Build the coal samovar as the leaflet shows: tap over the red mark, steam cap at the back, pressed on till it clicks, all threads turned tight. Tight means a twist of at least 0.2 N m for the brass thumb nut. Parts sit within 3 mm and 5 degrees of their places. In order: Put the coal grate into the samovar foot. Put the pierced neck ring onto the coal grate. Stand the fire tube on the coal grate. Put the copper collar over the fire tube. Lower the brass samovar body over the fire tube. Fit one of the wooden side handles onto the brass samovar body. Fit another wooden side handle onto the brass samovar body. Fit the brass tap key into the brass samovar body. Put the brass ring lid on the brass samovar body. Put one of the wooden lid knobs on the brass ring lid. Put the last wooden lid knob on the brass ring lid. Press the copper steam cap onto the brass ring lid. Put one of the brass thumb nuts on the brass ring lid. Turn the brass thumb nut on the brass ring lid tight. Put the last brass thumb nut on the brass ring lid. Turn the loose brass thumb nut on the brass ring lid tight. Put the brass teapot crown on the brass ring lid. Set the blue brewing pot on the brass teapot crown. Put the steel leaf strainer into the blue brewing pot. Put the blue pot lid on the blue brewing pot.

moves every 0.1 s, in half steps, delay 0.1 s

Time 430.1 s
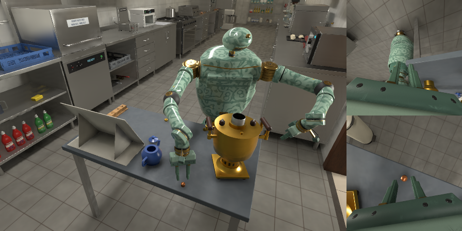C531 R512687414504597474401500483035e498628499 L656677481476586544412500452021e711618515

hold
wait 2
R500496500
hold
R502498501
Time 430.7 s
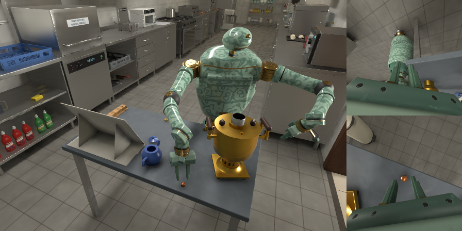C531 R512687414504597474401500483035e498628499 L656677481476586544412500452021e711618515

hold
hold
R500498500
R500510500500500500505
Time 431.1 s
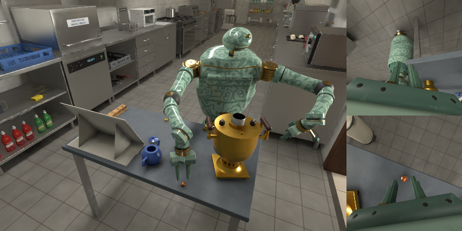C531 R512687414504597474401500483035e498628499 L656677481476586544412500452021e711618515

R500530500
R502544501
R500542500
R502530501
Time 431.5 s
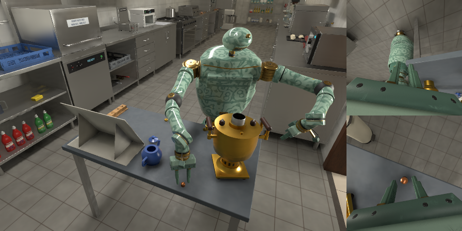C531 R513695413504597475401500483040e502631498 L656677481476586544412500452021e711618515

R500512500
hold
hold
R499498502500502500460
hold
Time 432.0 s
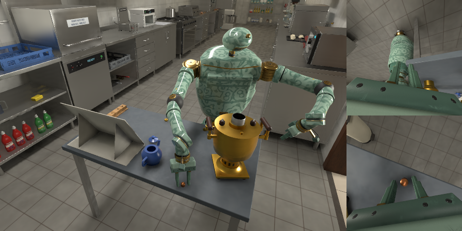C531 R513697413504597474401500484040e503632498 L656677481476586544412500452021e711618515

R499500502500500500500
hold
R500494500
R500470500500498500500
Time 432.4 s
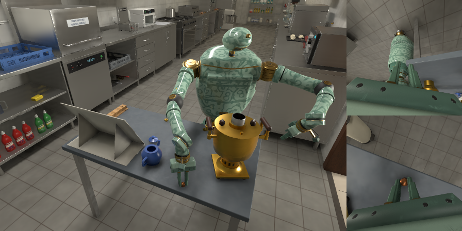C531 R513696413504597475401500484019e502632498 L656677481476586544412500452021e711618515

R502440501500496500500
R501410502500494500500
R505392503500490500500
R508380502500488500500
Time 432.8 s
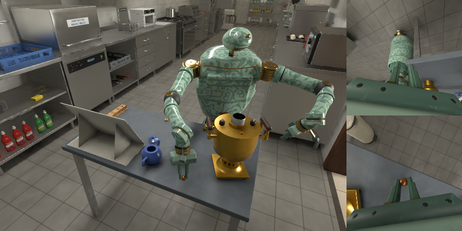C531 R513679413505596474402500479019e497625499 L656677481476586544412500452021e711618515

R514374502502488501500e496438493
R520372503502488501500e503432488
R526372505501488498500e511436488
R536376505501488498500e524436488
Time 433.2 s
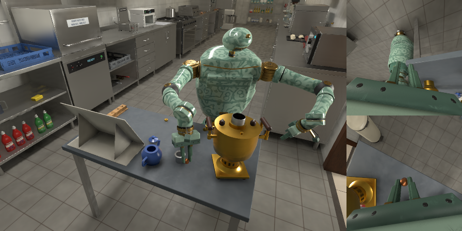C531 R517653414508596475404500471019e497612497 L656677481476586544412500452021e711618515

R548380506502488501500
R564390508502488501500
R580402509500488500500
R596422511500488500500
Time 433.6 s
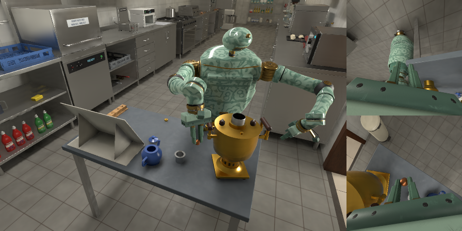C531 R530629415510597476407500462019e506599494 L656677481476586544412500452021e711618515

R609440512500488500500
R615464511500488500500
R613482511498488499500
R594496510498490499500
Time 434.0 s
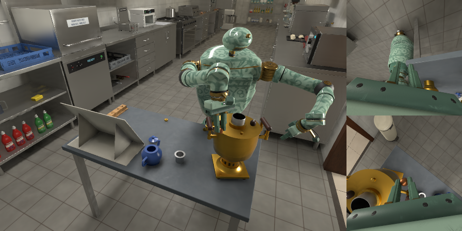C531 R554621417512597477411500454019e521593492 L656677481476586544412500452021e711618515

R568500509500494500500
R536500505500496500500
hold
hold
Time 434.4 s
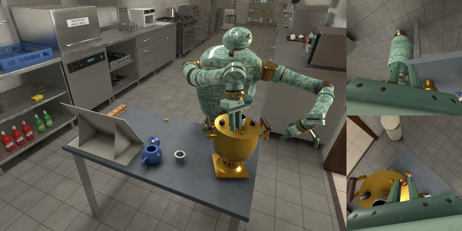C531 R563621418512597477413500451019e528593492 L656677481476586544412500452021e711618515

R498500501
hold
R503500503
R520506511
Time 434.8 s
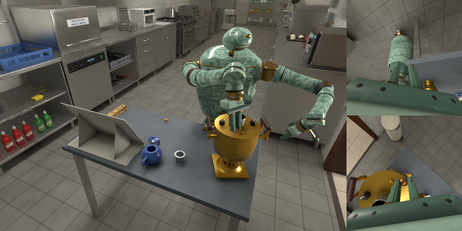C531 R563621418513597477413500451019e527593492 L656677481476586544412500452021e711618515

R538514522
R543518526
R536516522
R521508514
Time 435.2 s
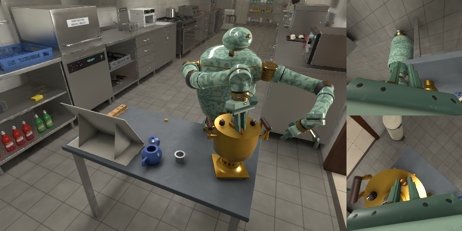C531 R571625423512597477413500451019e526596492 L656677481476586544412500452021e711618515

hold
R501498502501500498500
hold
hold
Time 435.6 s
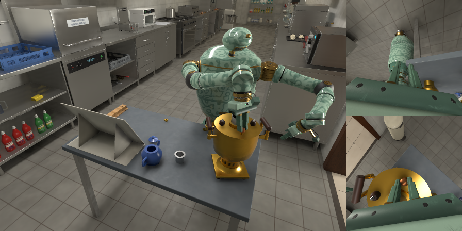C531 R572625424513597477413500451019e526596492 L656677481476586544412500452021e711618515

R498500501
R498502501
R499508502
R500512500e494502500
R500510500
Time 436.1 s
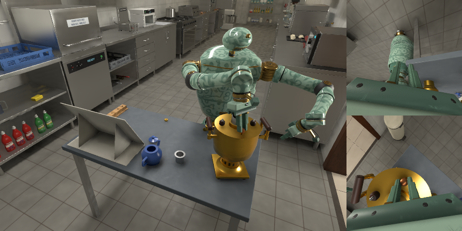C531 R572626424513597478413500451019e526597492 L656677481476586544412500452021e711618515

hold
hold
hold
R499502502
R499506502
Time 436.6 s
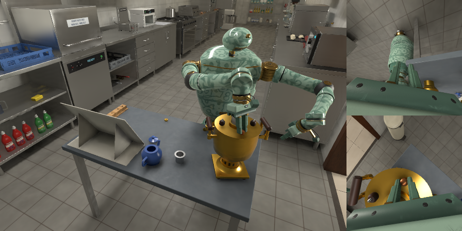C531 R572627423513597478413500451019e525597491 L656677481476586544412500452021e711618515

hold
hold
R499510502
R499514502
